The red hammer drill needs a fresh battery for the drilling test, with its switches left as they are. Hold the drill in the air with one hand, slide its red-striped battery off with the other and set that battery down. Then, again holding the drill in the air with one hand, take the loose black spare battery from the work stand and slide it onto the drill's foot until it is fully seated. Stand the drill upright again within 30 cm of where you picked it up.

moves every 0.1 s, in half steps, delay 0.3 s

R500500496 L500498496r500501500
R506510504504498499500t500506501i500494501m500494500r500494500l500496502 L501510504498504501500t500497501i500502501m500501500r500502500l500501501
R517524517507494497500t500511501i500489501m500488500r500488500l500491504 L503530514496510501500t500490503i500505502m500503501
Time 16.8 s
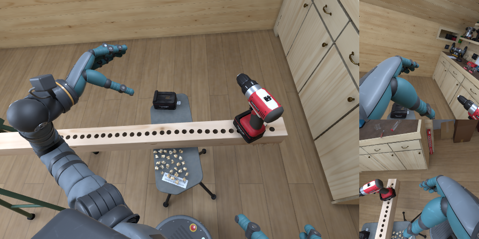C560 R529593248483568571591538486096t515488623i521606624m504606625r487607622l472604602e553578173 L458592334578554532519529406096t515512623i521394624m504394625r487393622l472396602e391632301

R532542533514490497500t500511501i500488501m500488500r500488500 L509552529492518501500t500496501i500502501m500502500
R543560546518484496500t500512500i500489500m500488500r500488500 L511572541490524502500t500502500i500499500
R549570552521482494500t500507501i500497500m500499500r500495500l501495502 L513584546488528502500
R551572556523482493500t501524499i500489500m500494500r500496500l501494503 L514588548488530502500
R551572556522482492500t500502500i500498500m500497500r500498500e529566487 L513588551488530502500
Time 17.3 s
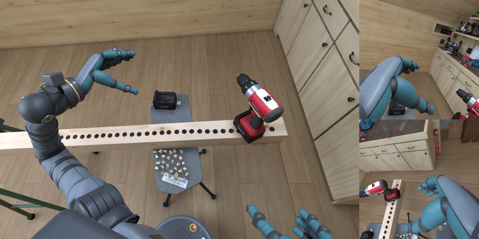C560 R535601256478562576593537497076t515501624i521591626m504592625r488592622l472596606e560586172 L460603340581556519506524403095t515507625i521397625m504396625r487395622l472397603e389640295

R551572556522482492500t501513499i500492500m500494500e524564489 L513588551486530503500
R551572556523482493500t499491500i500503500m500499500 L513588551486530503500
R551574556523482493500 L515588550488530502500
R553574557523482493500 L516586548488528502500e511474530
R554574559523482493500 L515582546489528504500
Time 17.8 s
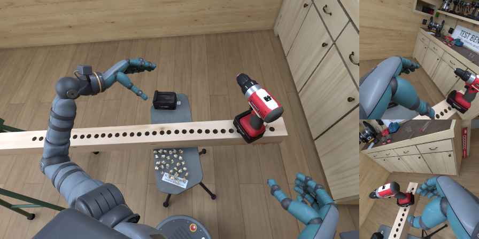C560 R549621273467546582593529521055t516515625i521583626m504587625r488588622l473590609e568604169 L464629354580558487476510403096t515510624i521397625m504396625r487395622l472397603e389645293

R553572557522484492500 L511568536493522503500
R553574557522484492500 L507546525496514501500
R551572556521482494500 L502524512498508501500
R548570555521482494500
R543570559519484493500
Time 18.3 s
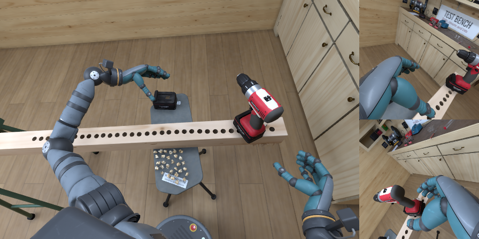C560 R561639289456533584590517540066t515507625i521587626m504587625r488588622l473590609e572617172 L467648364574557464455501410096t515510624i521397625m504396625r487395622l472397603e393639300

R537572565519486493500
R522568569518488496500
R499560571512494498500
R481544563507498497500 L499498496
R476528545
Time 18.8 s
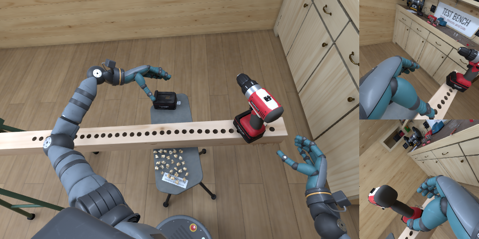C560 R572660308443519580581502558066t515507625i521587626m504587625r488588622l473590609e572642190 L467650365573557462453500411096t515510624i521397625m504396625r487395622l472397603e394637303

R484512525
R493502509
R499500498
hold
hold
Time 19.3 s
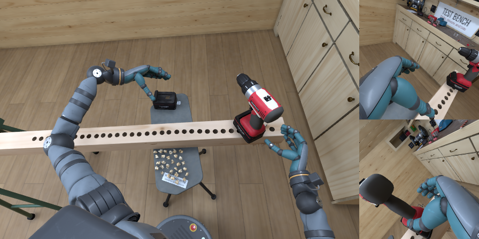C560 R567667319442518579581499559066t515507625i521587626m504587625r488588622l473590609e568651201 L467650366573557462453500411096t515510624i521397625m504396625r487395622l472397603e394637302

hold
hold
R499498496 L499496492
hold
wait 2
R489498511m500498500r500499500
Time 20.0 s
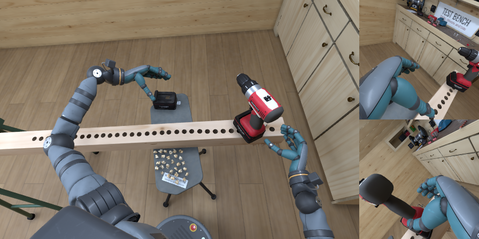C560 R567667319442518580581500559066t515507625i521587626m504587625r488588622l473590609e568651201 L467649365573557462453500411096t515510624i521397625m504396625r487395622l472397603e394637302

R478498527t500503500i500497500m500495500r500495500l500496500
R470498539
R467498542i500497500l500497500
R467498542t500499500i500501500
R467500542t501509499i500496499m500497499e473518548
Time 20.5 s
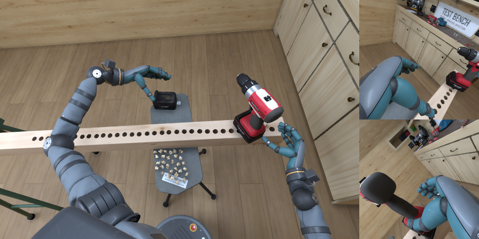C560 R564667323442518580581500559062t515508625i521586626m504584625r488585622l473587610e567653206 L467649365573557462453500411096t515510624i521397625m504396625r487395622l472397603e394637302

R467500542t500501500i500499500m500499500e469520548
R467498542t500506500i500496500m500499500e467516549
R469498537t500498500i500499500m500502500e467512544
R473498531i500500499m500501500e472508538
R481498522i500501500e478504532
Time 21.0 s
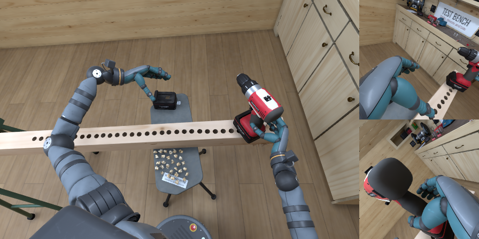C560 R555667337442518580581500559054t515513625i521583625m504581625r488583622l473585609e559657218 L467649365573557462453500411096t515510624i521397625m504396625r487395622l472397603e394637302

R485498516e481502524
R488498513501500502500e483500523
R487498511
R491500505
hold
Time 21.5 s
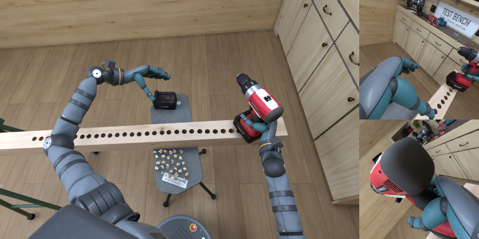C560 R549667345442517579581500559056t515512624i521582625m504582625r488583622l473585609e554659226 L467649365573557462453500411096t515510624i521397625m504396625r487395622l472397603e394637302

hold
hold
Rt500505500i500495500m500495500r500495500l500496500
hold
Rt500505500i500495500m500495500r500495500l500496500
Rt500504500i500495500m500495500r500495500l500497500
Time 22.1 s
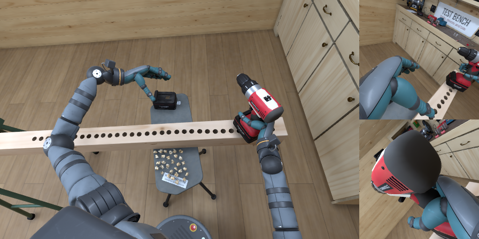C560 R548667346442517580581500559055t515512624i521582625m504582625r488583622l473585609e553659227 L467649365573557462453500411096t515510624i521397625m504396625r487395622l472397603e394637302

Rt500504500i500495500m500495500r500495500l500496500
Rt500504500i500495500m500495500r500495500
Rt500504500i500495500m500495500r500495500l500496500
R495498498t500504500i500495500m500495500r500495500l500496500
Rt500504500i500495500m500495500r500495500l500496500
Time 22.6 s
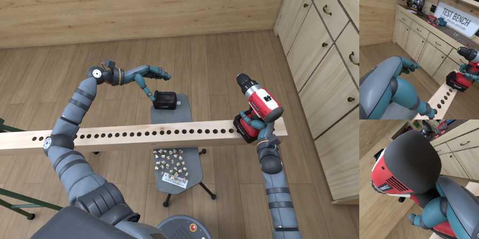C560 R548667346442517580581500559041t515519624i521574625m504574625r488575622l473579609e553659227 L467649365573557462453500411096t515510624i521397625m504396625r487395622l472397603e394637302

Rt500505500i500495500m500495500r500495500l500496500
Rt500505500i500494500m500495500r500495500l500496500
Rt500499500i500494500m500495500r500495500l500496500
Ri500499500m500495500r500495500l500495500
Ri500501500m500495500r500495500l500495500
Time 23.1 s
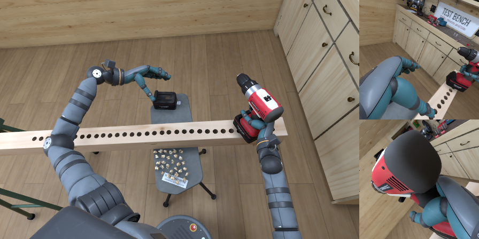C560 R548667346442517580581500559025t515525625i521565626m504565625r488566622l473572609e552659227 L467649365573557462453500411096t515510624i521397625m504396625r487395622l472397603e394637302

Rm500495500r500494500l500499500
Rm500495500r500494500
Rm500495500r500494500
Rm500495500r500494500
Rt500503500i500497500m500500499r500499499
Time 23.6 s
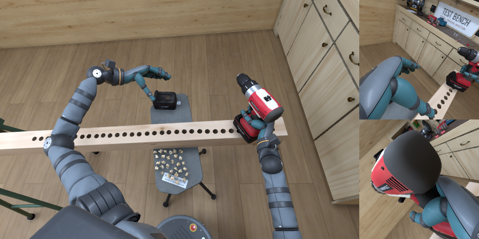C560 R548667346442517580581500559023t515523625i521565626m504558625r488559622l473567610e553659227 L467649365573557462453500411096t515510624i521397625m504396625r487395622l472397603e394637302

Rt501521495i500488497m500497498r500498499l500498500
Rt504537485i499480492m500493495r500497498l500497499
Rt505542478i499475488m501489494r501492497l501495499
Rt504529485i499480491m501493496r501491496l501494499
Rt503524488i500484494m500497499r502491496
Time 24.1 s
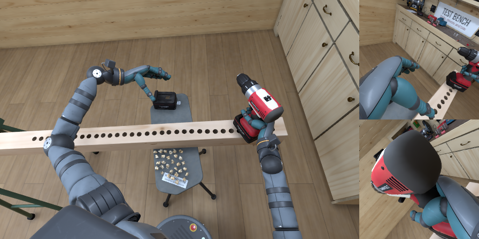C560 R548667346442517580581500559007t515534622i521560625m504552624r487554622l472568610e552660227 L467650365573557462453500411096t515510624i521397625m504396625r487395622l472397603e394637302

Rm500497499l501495499
Rm500497498r501494497l501495499
hold
R493490494 L512498491500502500500
R491476493 L532500484500504500500
R486456490 L552500478500506500500
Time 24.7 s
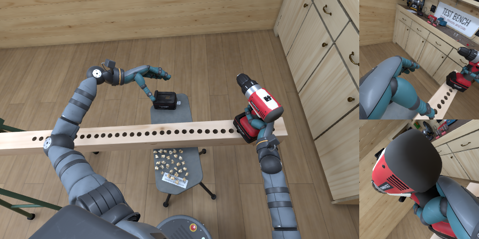C560 R548667347442517580581498559000t516541620i519556622m505547621r488551620l472564608e552660227 L467650365573557462453500411096t515510624i521397625m504396625r487395622l472397603e394637302

R478436487498496501500 L564498472500506500500
R475420486500490500500t505529483i501483493m500496498r501498500l501499500 L570498470500508500500
R477414483504484499500 L572498469502508499500
R478422481501480497500 L572498469502508499500
R478434482499480496500 L572500469500508500500
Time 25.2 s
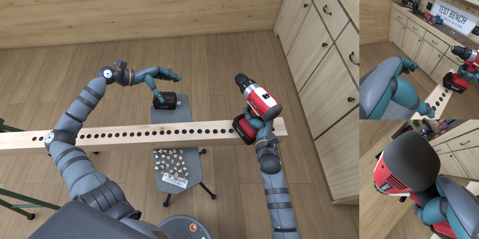C560 R546664346441518579580501559000t514540620i518556622m505547621r488550619l472563608e553661225 L478650362571557459450500413096t515510624i521397625m504396625r487395622l472397603e395634304

R477438485501480497500 L566500471500506500500
R480448486499482496500 L559502474500504500500e542450527
R484448487500486496500 L553500476502504499500e544472526
R487442483503486497500e496358523 L559498474502506499500e548476527
R484438480501482497500e479372525 L566498471500508500500e559478531
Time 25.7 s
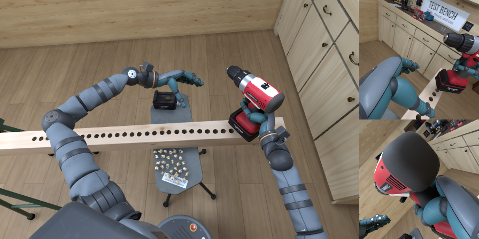C560 R539648342427516567568501574000t514541619i517556622m505546621r488551620l472564608e565636225 L500651355567558453443500418096t515510624i521397625m504396625r487395622l472397603e405616313

R482436479500480496500e472396523 L559500474500506500500e553488527
R480438482500480496500 L544500479500504500500
R481446484500482496500 L522498485
R484454487500488496500 L505496492
R492468490500494496500
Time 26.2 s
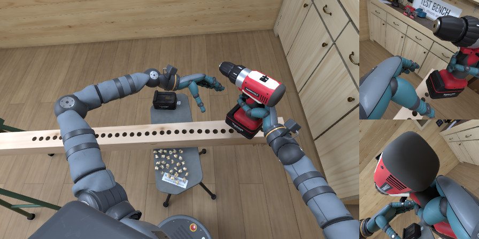C560 R535638339418516554555501583000t513541619i517556622m505546621r488551620l472564608e562610229 L517652350564557449438500422096t515510624i521397625m504396625r487395622l472397603e416611319

R495480493500498494500 L498496494502500499500
hold
R500484494500500494500
hold
hold
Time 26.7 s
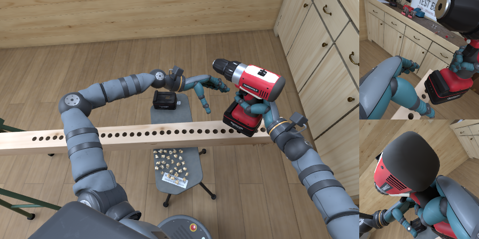C560 R532633338414517548549501587000t513541619i517556622m505546621r488551620l472564608e560605230 L519652349564557449437500422096t515510624i521397625m504396625r487395622l472397603e417611319

hold
R496484491 L495496493
R494482489
R494480489 L496496491
R494480489500498496500 L496494491
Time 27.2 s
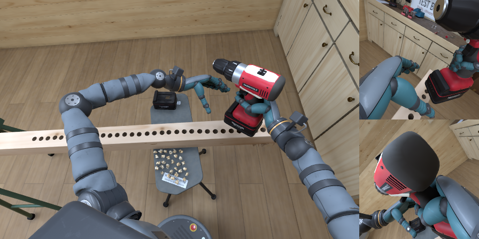C560 R533633338414517548549501587000t513541619i517556622m505546621r488551620l472564608e560604229 L519652349564557449437500422096t515510624i521397625m504396625r487395622l472397603e417611319

hold
R495484493
L498498494
L500498494
L509502484497500499500
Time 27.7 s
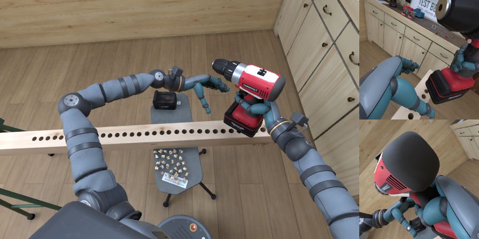C560 R532632337414518547548501588000t513541619i517556622m505546621r488551620l472564608e560604229 L518651349564557449437500422096t515510624i521397625m504396625r487395622l472397603e416611319

L520506473495500498500
R497484493500500496500 L529510468495500498500
L532512467494500496500
L530512467494500496500
R495486493 L529508468495500498500t500499500i500501500m500501500r500501500l500501501
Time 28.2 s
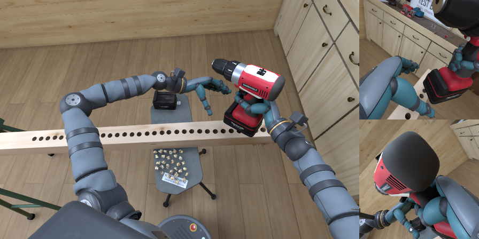C560 R532632337414518547548501588000t513541619i517556622m505546621r488551620l472564608e560604229 L522653346564555447437499422096t515510624i521397625m504396625r487395622l472397603e419611320

L526504471i500501500
L522502474t500498501i500498500m500502500r500502500l501500500
L521498475499500498500i500499500m500502500r500502500l500501500
L518498478
L509498484i500502500
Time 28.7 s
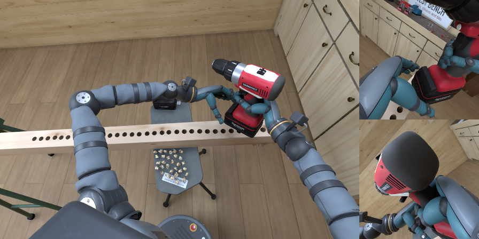C560 R532632337414518548549501587000t513541619i517556622m505546621r489550620l472563608e560604229 L530656339566551445437497422096t515509624i521399626m504397625r488396622l472399604e424612322

hold
L498496494
Lt500498500m500502500r500502500l500511505
Lt500495500m500505500r500505500l501519505
Lt500495500m500505500r500505500l501516504
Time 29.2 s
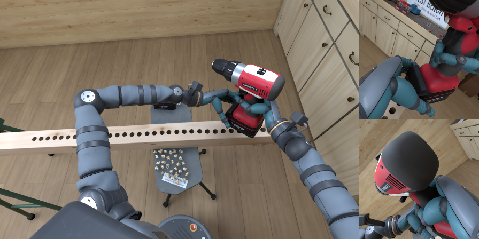C560 R532632337414518548549501587000t513541619i517556622m505546621r489550620l473564608e560604229 L534656336566551445437497422094t515508624i521399625m504398625r488398622l472399604e425612322

Lt500495500m500505500r500505500l500509501
Lt500495500m500505500r500505500l500501500
Lt500495500m500505500r500505500
Lt500496500m500505500r500505500
Lt500496500m500499500r500501500
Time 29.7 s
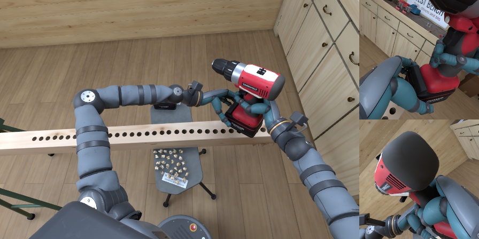C560 R532632337414518548548501587000t514541619i517556622m505546621r489550620l473564608e560604229 L534656337566551445437497422084t515501625i521399625m504405625r488404621l472417609e425612322

Lt500496500m500499500r500499500
Lt500496500r500499500
Lt500496500
Lt500485500i500509502m500505500r500503500l500491499
Lt502466495i500520502m500511499r500506501
Lt504451487i499528502m500517499r500509501
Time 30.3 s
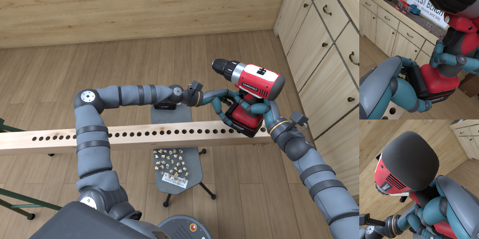C560 R532632337414518548548501587000t514541619i517556622m505546621r489550620l473563608e560604229 L534656336566551445437497422077t515494624i521399625m504405625r488406621l472416609e425612322

Li499523501
Lt504450485i499524500m500518498l500502501
hold
hold
Ll500502501
hold
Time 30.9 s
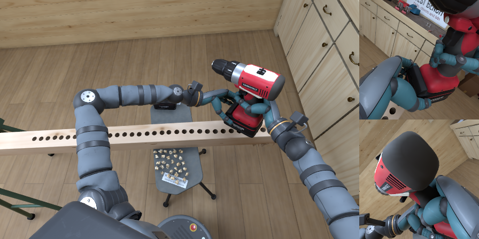C560 R532632337414518547548501588000t513541619i517556622m505546621r489550620l473564608e560604229 L534656336566551444437497422070t515491625i521406626m504407625r487407622l472407608e425612322

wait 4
L500496496
hold
hold
hold
L488496502
L478496510
L469496520
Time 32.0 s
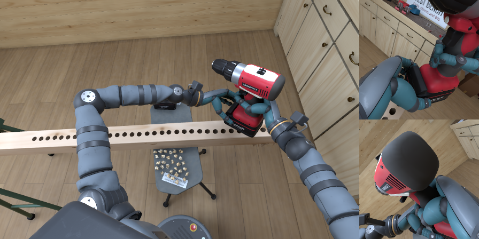C560 R532632337414518547548501588000t513541619i517556622m505546621r489550620l473564608e560604229 L534656336566551445437497422070t515491625i521407626m504407625r487407622l472410609e426612322

R501484491500502494500 L462496529
L453494539
R512486487 L443496547i499525499m500516498r500507500
L436500552499494503500
L445494540
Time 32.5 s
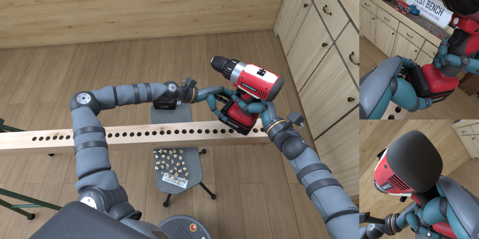C560 R529631338413515547547500588000t515541619i517556622m505546621r488552621l473565609e560605230 L528655340565551444435498424070t518492625i522407626m504408625r488408622l472410609e421614321

L473488514t505450485m501516499l501503501
L489488500
hold
hold
hold
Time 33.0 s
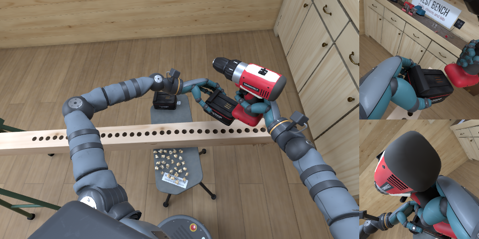C560 R532631337414518548549500587000t514541619i517555622m505546621r489551620l473564609e560603229 L517656350565552445437496422070t516492625i521407626m504407625r487407621l472409609e416616319

Lt506450485r501508500l500502501
hold
hold
L498490494
hold
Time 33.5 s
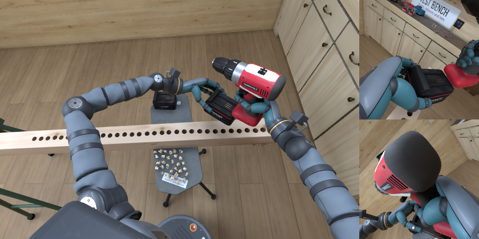C560 R532631337414518548549500587000t514541619i517555622m505546621r489551620l473564609e560603229 L517656350565552445437496422070t517492625i521407626m504407625r487408621l471410609e416616319

L498492494499500498500
hold
hold
L476498509
L469500514500498500500
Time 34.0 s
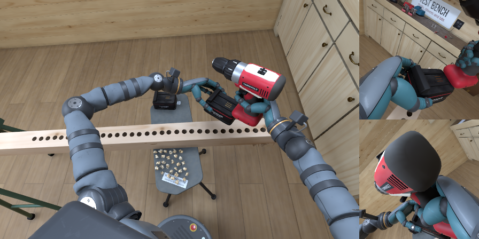C560 R532631337414519548548500587000t514541619i517555622m505546621r489551620l473564609e560603229 L517655350566552445437497422070t518492625i521407626m504408625r487408621l471410609e416616319

L481498505
hold
hold
hold
hold
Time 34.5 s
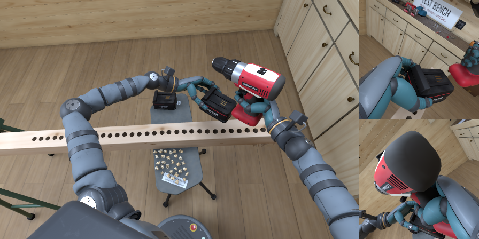C560 R532631337414519548548500587000t514541619i517555622m505546621r489551620l473564609e560603229 L513656352566552446438496422070t518492625i521407626m504408625r487408621l471410609e414617319

L485504489499498498500
L473516485t502450485i500525500
L478512487501498497500
hold
hold
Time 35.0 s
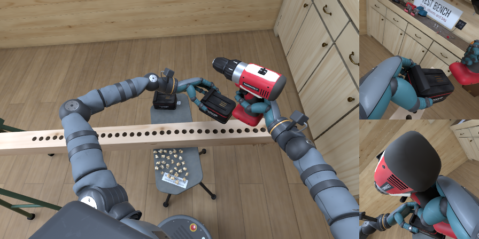C560 R532631337414519548549500587000t514541619i517555622m505546621r489551620l473564609e560603229 L511659351566552446439496421070t518492625i521407626m504408625r487408621l471410609e411618318

hold
hold
hold
L495492493
L492492495
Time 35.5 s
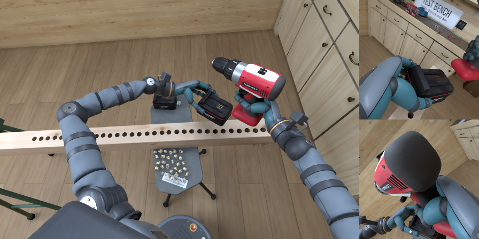C560 R532631337414518548549500587000t514541619i517555622m505546621r489551620l473564609e560603229 L510660351567552447439497421070t517492625i521407626m504407625r487408621l471410609e411619317

L483488500
L470484505500498500500
L456482508501496497500
L441482509501496497500
L431482509501494497500
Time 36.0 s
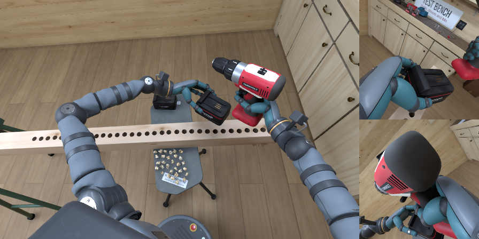C560 R532631337414519548549500587000t514541619i517555622m505546621r489551620l473564609e560603229 L507659352567552447440497420070t517492625i521407626m504407625r487408621l471410609e408619316

L427488506499494496500
L428494501500494496500
Re491496510 L433502497501494497500e470538471
L439512491501494497500e475554469
L448522485500494496500e480564465
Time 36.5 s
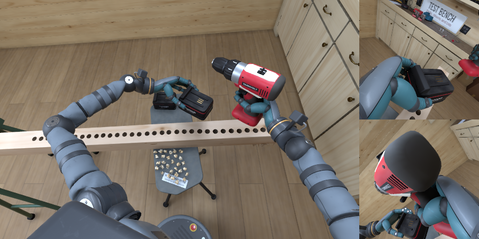C560 R532631337414519548548500587000t514541619i517555622m505546621r489551620l473564609e560603229 L489657356571551452444499417070t517492625i521407626m504407625r487408621l471410609e397626308

L458530479499496496500e492570467
L472534476500496496500e503578469
L488536474e515580471
L503538473501500497500e528580477
L515536473e537578480
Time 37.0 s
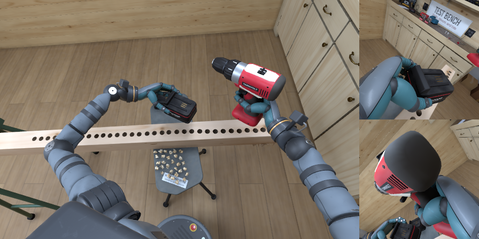C560 R532631337414519548549500587000t514541619i517555622m505546621r489551620l473564609e560603229 L476665354575550457449501414070t517492625i521407626m504407625r487408621l471410609e392646296

L527534471500502496500e545572483
L535528474t504450485i501525500r500508501l499500500e549564488
L540520474501502497500e551556494
L540512476501504497500e550546496
L537508480501504497500e547534500
